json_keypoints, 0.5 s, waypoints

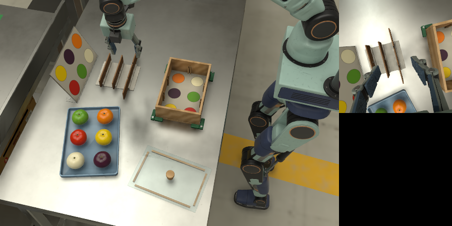R 626 124 172, 1 -20 -98, -100 -8 1, 76. Base. Camera 234 971 1174, 15 -53 -84, -96 -27 0
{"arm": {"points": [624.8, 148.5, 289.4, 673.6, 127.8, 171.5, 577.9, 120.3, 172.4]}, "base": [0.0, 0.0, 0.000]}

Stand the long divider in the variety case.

{"arm": {"points": [623.6, 148.1, 233.9, 651.0, 126.0, 116.4, 600.1, 122.0, 116.4]}}
